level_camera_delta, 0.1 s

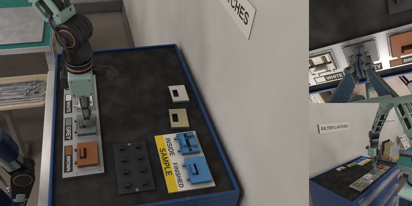R -175 677 678, 0 100 0, 18 0 -98, 0. Camera 716, 2 67 74, 100 -2 0

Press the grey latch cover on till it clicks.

R500502500500500500500
